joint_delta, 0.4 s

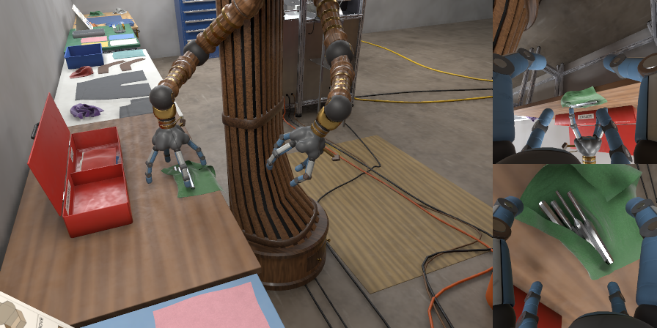R joints 9 -53 68 113 51 -88 -35, -133 -613 901, 4 2 -100, 84 -54 2, 194, tips 0 -107 180, 106 0 180, 0 106 180, -105 0 180. L joints -50 47 -39 46 63 -88 -138, 241 -474 932, -56 -12 -82, 71 -57 -40, 119, tips 0 70 179, 70 0 179, 0 -69 179, -69 0 179. Torso joints 531. Base. Camera 654 -1505 1599, -42 75 -51, 88 47 -3

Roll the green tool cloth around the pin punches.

R512496506509560482339478t500512499i488500499m500488499r509500499 L500500500500500500501501t500500500i500500500m500500500r500500500 B500500500
